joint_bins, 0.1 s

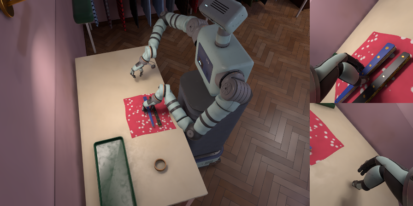R joints 32 72 -53 128 48 -76 93, 412 -266 77, 0 0 -100, 100 0 0, 27, tips 13 20 105, 18 59 105, 4 59 106. L joints 33 13 -59 104 33 -112 105, 395 -16 18, 0 0 -100, -100 0 0, 13, tips 13 -25 104, 18 -50 105, 3 -50 105. Torso joints 287. Base. Camera 528 728 1133, -14 -57 -81, -97 23 0

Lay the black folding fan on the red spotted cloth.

129 127 128 128 128 127 128 85 128 128 128 128 128 128 128 128 128 128 129 128 128 128 129 128 1 128 128 128 128 128 128 128 128 128 128 128 128 128
